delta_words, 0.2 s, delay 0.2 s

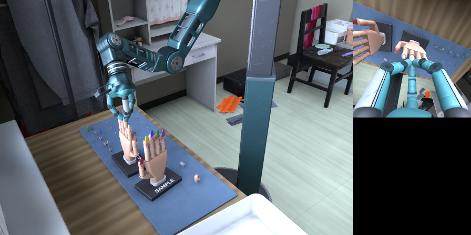R -199 559 907, -1 100 0, -42 0 91, 3, tips 0 -9 152, 8 5 152, -9 5 152. Base. Camera 783, -2 53 85, 100 4 0

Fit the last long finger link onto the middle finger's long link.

R down 12 close 3t500508496i489494493m511492493 B500500500
